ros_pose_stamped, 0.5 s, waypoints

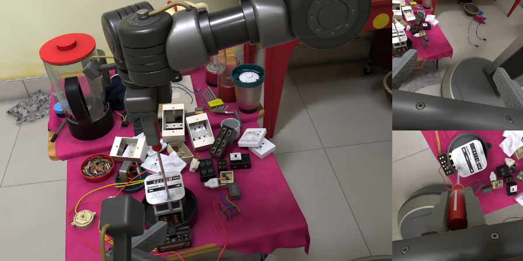R 444 -307 285, 0 0 -100, -10 -100 0, 20. L 368 46 428, -45 -74 -49, -87 50 5, 110. Camera 371 296 808, -1 -75 -66, -99 8 -9
right_pose: {position: {x: 0.4437, y: -0.3069, z: 0.2851}, orientation: {x: 0.999, y: -0.048, z: -0.001, w: 0.001}}
right_gripper: {position: 0.0202}
left_pose: {position: {x: 0.3684, y: 0.0457, z: 0.4281}, orientation: {x: 0.444, y: -0.741, z: 0.234, w: 0.446}}
left_gripper: {position: 0.1100}

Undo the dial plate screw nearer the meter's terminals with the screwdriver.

right_pose: {position: {x: 0.4436, y: -0.3058, z: 0.2854}, orientation: {x: 0.999, y: -0.048, z: 0.001, w: 0.000}}
right_gripper: {position: 0.0000}
left_pose: {position: {x: 0.3688, y: 0.0454, z: 0.4279}, orientation: {x: 0.444, y: -0.741, z: 0.233, w: 0.446}}
